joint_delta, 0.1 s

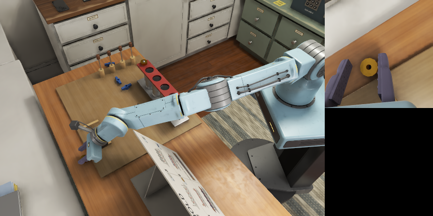R joints -24 86 -47 30 52 29 160, 906 186 899, 75 8 -65, 11 -99 0, 42. Torso joints 580. Camera 640 693 1703, -4 -64 -76, -100 8 -2

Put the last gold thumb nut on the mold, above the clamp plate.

R500498506505505492495500
